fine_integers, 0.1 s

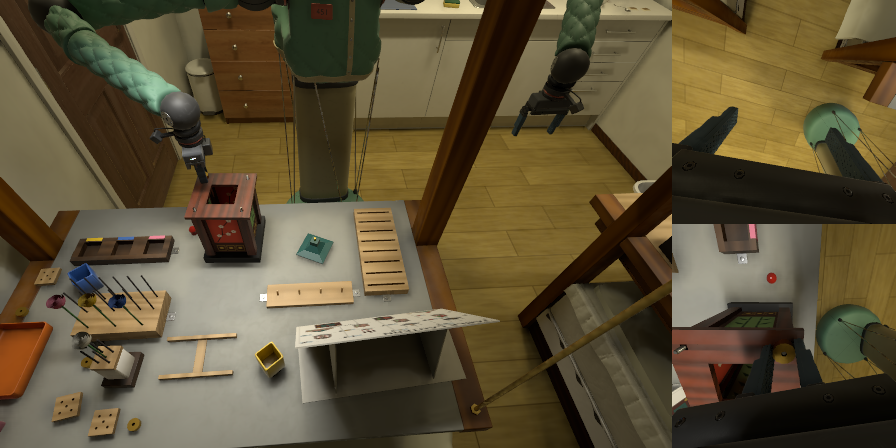R 539 -423 235, 0 0 -100, -99 -13 0, 26. L 478 598 284, 0 0 -100, 0 -100 0, 110. Base. Camera 1317 -161 937, -62 10 -78, 12 99 3
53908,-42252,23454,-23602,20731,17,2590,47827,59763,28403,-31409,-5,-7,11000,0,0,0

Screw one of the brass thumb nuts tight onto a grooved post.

54009,-42227,23443,-23518,20840,25,3590,47842,59744,28412,-31393,-6,-1,11000,-3,-1,0
